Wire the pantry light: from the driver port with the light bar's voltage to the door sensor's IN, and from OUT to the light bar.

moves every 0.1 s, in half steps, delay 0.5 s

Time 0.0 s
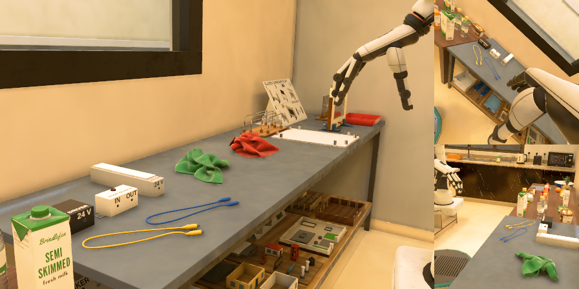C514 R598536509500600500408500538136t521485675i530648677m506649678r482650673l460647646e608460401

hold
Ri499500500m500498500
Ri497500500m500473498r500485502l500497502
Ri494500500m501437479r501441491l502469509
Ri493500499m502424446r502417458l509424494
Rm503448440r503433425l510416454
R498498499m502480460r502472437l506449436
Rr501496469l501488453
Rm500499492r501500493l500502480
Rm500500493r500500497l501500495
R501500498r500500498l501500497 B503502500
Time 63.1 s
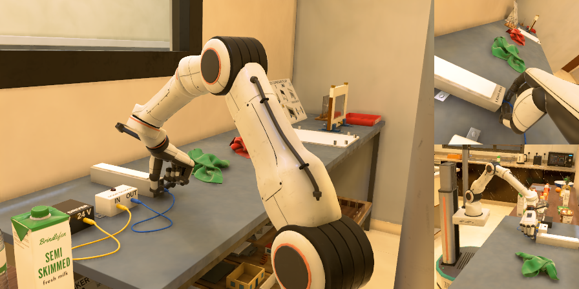C514 R461616550486599509558500581000t525553655i526578656m509564589r486561580l469559572e508512436

Rt500497500i500503500
Rt500492501i499508500m500499506r500497504l501498503
Rt500493500m500499508r500496505l501496505
Rt500497500m499499508r500498509l501497508
Rm499500508l500500505
R502488496t500501500m500499508r500500503l501500503
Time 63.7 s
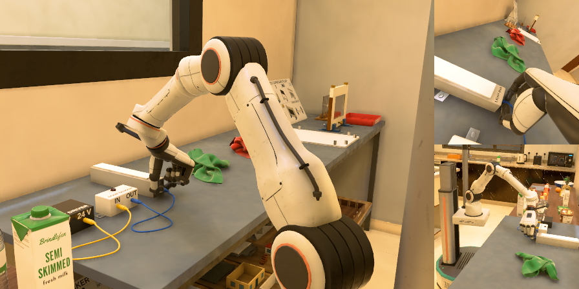C514 R461616550486599509558500581002t525550654i526582656m509564589r486561580l469559572e508512436

R505470494m500499505r500500503l501500502
R514446489499500497500m500500503l500500502
R523424485497500496500r500500503l500500503
R540414473495500493500r500500502
R563414460492500489500m500500501r500499502
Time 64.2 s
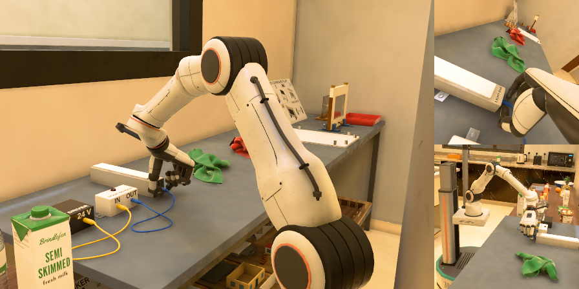C514 R461615550486599509558500581010t525544655i525589656m509562602r486558589l469556581e509512435

R579424450489500486500
R585432447489500486500
R577444450490500488500
R562456462493500492500
R540474475
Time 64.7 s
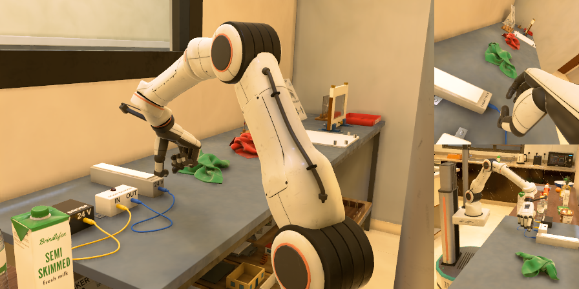C514 R470596545491599506558500581010t525544655i525589656m509562605r486558593l470556584e515504427

R517490488497500496500
hold
hold
R501498498
hold
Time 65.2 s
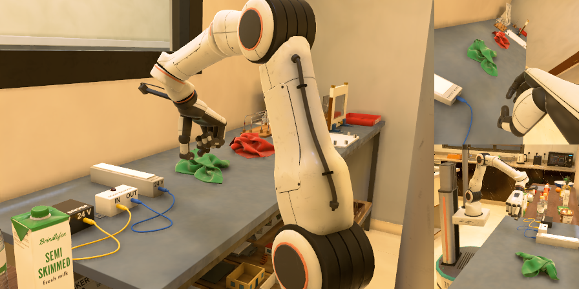C514 R488583534499600501558500582009t525544655i525589656m509562605r486557594l470556584e525497416

hold
hold
hold
hold
hold
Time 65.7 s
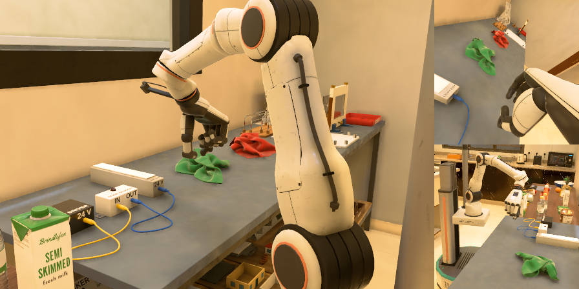C514 R489583534500600500558500582009t525544655i525589656m509562605r486557594l470556584e525497416

hold
hold
hold
hold
hold
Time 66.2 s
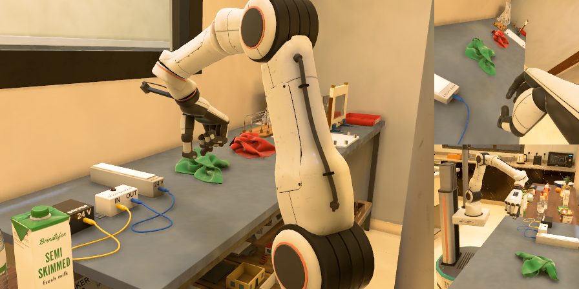C514 R489583534500600500558500582009t525544655i525589656m509562605r486557594l470556584e525497416

done
